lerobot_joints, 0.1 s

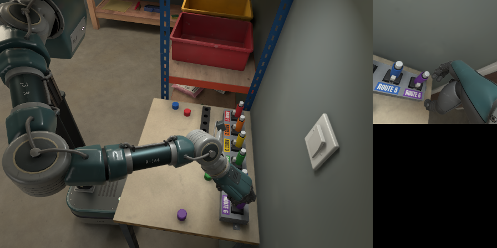R joints 58 64 -70 88 46 -53 57, 613 -381 159, 4 2 -100, 94 -35 3, 52, tips 15 13 124, 23 80 125, 6 81 125, -10 41 64, -21 39 57. Torso joints 816. Base. Camera 442 -678 786, 4 66 -75, 100 2 7
{"j1.pos": 57.7, "j2.pos": 64.3, "j3.pos": -70.5, "j4.pos": 88.4, "j5.pos": 45.7, "j6.pos": -52.9, "j7.pos": 57.2, "grip.pos": 54, "thumb_x.pos": 15.1, "thumb_y.pos": 13.1, "thumb_z.pos": 124.1, "index_x.pos": 23.4, "index_y.pos": 80.1, "index_z.pos": 125.4, "middle_x.pos": 6.0, "middle_y.pos": 80.5, "middle_z.pos": 125.2, "ring_x.pos": -9.9, "ring_y.pos": 41.1, "ring_z.pos": 63.6, "little_x.pos": -21.2, "little_y.pos": 38.9, "little_z.pos": 57.5, "t1.pos": 815.5, "forward.pos": 0.0, "left.pos": 0.0, "turn_left.pos": 0.0}

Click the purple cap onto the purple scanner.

{"j1.pos": 52.3, "j2.pos": 71.2, "j3.pos": -70.8, "j4.pos": 96.6, "j5.pos": 43.0, "j6.pos": -50.2, "j7.pos": 61.3, "grip.pos": 54, "thumb_x.pos": 15.2, "thumb_y.pos": 13.2, "thumb_z.pos": 123.9, "index_x.pos": 23.6, "index_y.pos": 79.7, "index_z.pos": 125.2, "middle_x.pos": 6.3, "middle_y.pos": 80.3, "middle_z.pos": 124.9, "ring_x.pos": -9.9, "ring_y.pos": 41.1, "ring_z.pos": 65.3, "little_x.pos": -21.2, "little_y.pos": 38.9, "little_z.pos": 59.3, "t1.pos": 815.5, "forward.pos": 0.0, "left.pos": 0.0, "turn_left.pos": 0.0}
